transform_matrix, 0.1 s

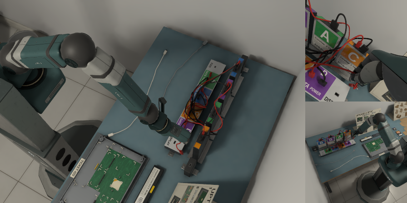R 172 -586 117, 10 0 -99, 2 -100 0, 0, tips 15 42 125, 18 52 126, 7 45 65. Base. Camera -261 -808 1431, 36 28 -89, 49 -87 -7
matrix: 0.994 0.016 0.105 0.172 0.016 -1.000 0.001 -0.586 0.105 0.001 -0.994 0.117; gripper: 0.000; thumb: 0.015 0.042 0.125; index: 0.018 0.052 0.126; middle: 0.007 0.045 0.065
base: 0.000 0.000 0.000

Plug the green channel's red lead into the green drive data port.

matrix: 0.995 0.018 0.098 0.166 0.017 -1.000 0.002 -0.578 0.098 0.000 -0.995 0.134; thumb: 0.016 0.052 0.123; index: 0.018 0.044 0.123
